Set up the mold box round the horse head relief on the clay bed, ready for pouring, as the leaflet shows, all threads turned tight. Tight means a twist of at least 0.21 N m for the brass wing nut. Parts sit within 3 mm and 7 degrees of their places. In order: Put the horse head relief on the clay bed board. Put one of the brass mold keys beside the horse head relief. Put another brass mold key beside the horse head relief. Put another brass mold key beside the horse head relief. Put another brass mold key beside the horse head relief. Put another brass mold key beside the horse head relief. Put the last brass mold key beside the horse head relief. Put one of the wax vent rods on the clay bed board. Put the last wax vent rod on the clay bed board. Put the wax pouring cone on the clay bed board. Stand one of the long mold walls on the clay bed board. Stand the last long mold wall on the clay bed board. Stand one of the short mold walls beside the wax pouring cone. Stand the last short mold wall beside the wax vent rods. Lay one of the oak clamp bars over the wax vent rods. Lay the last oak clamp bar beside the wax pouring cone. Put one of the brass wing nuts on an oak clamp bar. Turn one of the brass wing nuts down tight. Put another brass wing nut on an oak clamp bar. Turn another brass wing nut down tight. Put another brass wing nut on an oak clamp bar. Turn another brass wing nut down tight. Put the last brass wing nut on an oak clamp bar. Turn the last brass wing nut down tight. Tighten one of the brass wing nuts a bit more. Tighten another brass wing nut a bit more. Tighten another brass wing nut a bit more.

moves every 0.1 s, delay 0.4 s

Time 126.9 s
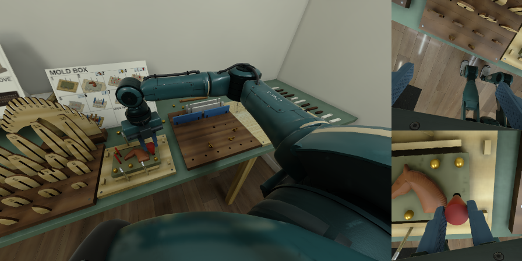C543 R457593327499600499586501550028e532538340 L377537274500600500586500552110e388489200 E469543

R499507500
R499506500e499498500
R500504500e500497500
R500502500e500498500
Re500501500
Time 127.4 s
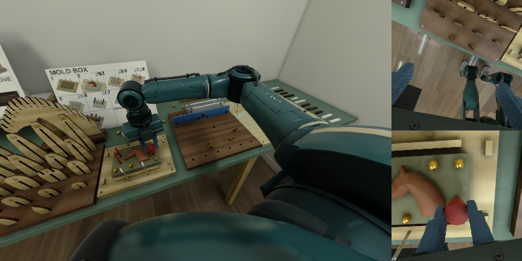C543 R457596328499600499586501550028e532539340 L377537274500600500586500552110e388489200 E469543

hold
hold
R500502500500501500511
hold
hold
hold
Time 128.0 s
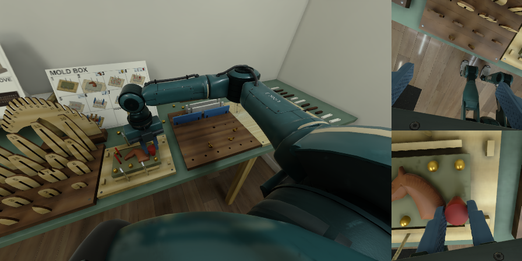C543 R457598328499600499586501550028e532539340 L377537274500600500586500552110e388489200 E469543

R500498500
R500493500
R501484501500499500500
R505473504500497499500
R512467511500493499523
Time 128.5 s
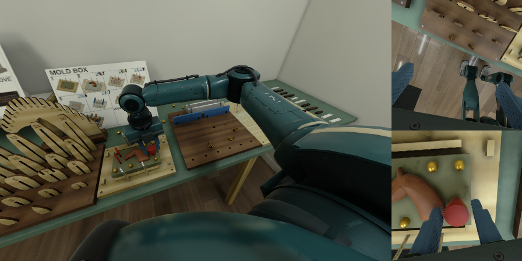C543 R457598328499600499587501550039e532539340 L377537274500600500586500552110e388489200 E469543

R525474523500486500500
R537486534500479500500
R543495540500475500500
R544498541500474499500e543499499
R545499541500474499500
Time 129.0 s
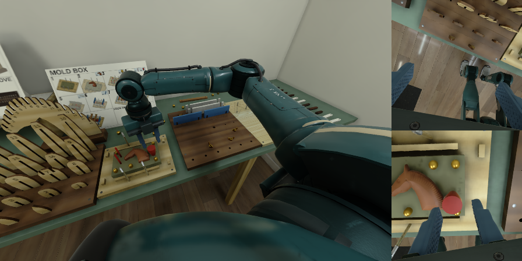C543 R458590329500600499585501552041e534535340 L377537274500600500586500552110e388489200 E469543

R544499541500474499500
R545500541500474499500
R544498541500474500500
R544498540500474500500
R544498540500474500500e522497493
